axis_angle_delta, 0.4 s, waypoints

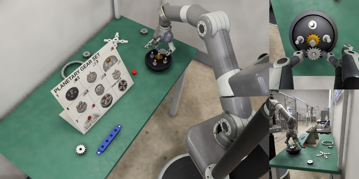R 726 -37 84, -1 -1 -100, 88 47 -1, 45, tips 0 -36 176, 30 102 174, 0 32 178, -30 102 174. Base. Camera -195 558 1199, 53 -23 -82, -41 -91 -1

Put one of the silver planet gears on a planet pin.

position: 0.0 0.0 -0.3; rotation: 0.11 -0.99 -0.04 0.1; gripper: 3.1; thumb: 0.0 0.2 0.0; index: 0.0 0.2 -0.1; middle: 0.0 -0.6 -0.1; ring: 0.0 0.2 -0.1
